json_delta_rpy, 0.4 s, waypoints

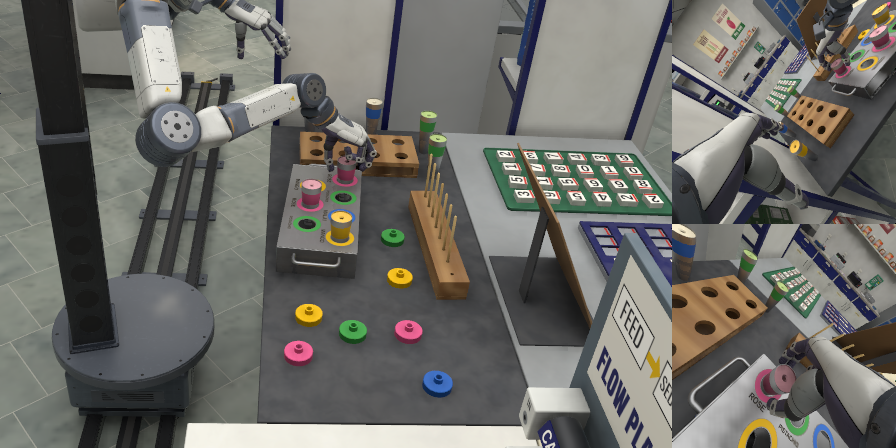R 483 -328 105, 3 0 -100, 100 -9 3, 55, tips 15 12 124, 24 82 125, 6 82 125, -10 41 64, -22 40 58. L 370 25 229, 28 -1 -96, -78 58 -23, 96, tips 15 12 123, 21 -106 124, 4 -106 125, -13 -107 122, -28 -104 102. Base. Camera -42 -1690 953, 29 77 -57, 95 -30 7

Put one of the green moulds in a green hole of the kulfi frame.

{"right": {"position": {"x": 0.0, "y": 0.0, "z": 15.1}, "thumb": {"thumb_x": 0.1, "thumb_y": 0.1, "thumb_z": 0.0}, "index": {"index_x": 0.2, "index_y": 0.1, "index_z": 0.0}, "middle": {"middle_x": 0.0, "middle_y": -0.2, "middle_z": 0.0}, "ring": {"ring_x": 0.0, "ring_y": -1.1, "ring_z": 1.6}, "little": {"little_x": 0.9, "little_y": -1.0, "little_z": 1.9}}, "left": {"position": {"x": 0.0, "y": -0.1, "z": 0.3}}}
